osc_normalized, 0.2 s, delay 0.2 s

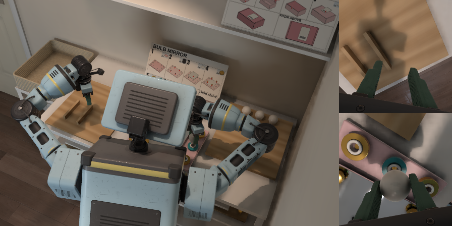R 442 -185 98, -1 -1 -100, -89 -46 1, 44. L 525 337 173, 1 0 -100, -87 -49 -1, 43. Base. Camera -674 -225 1470, 67 9 -74, 16 -99 2

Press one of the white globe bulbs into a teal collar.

[0.002, 0.001, -0.075, 0.000, 0.000, 0.000, 0.39, 0.000, 0.000, 0.000, 0.000, 0.000, 0.000, 0.23, 0.000, 0.000, 0.000]
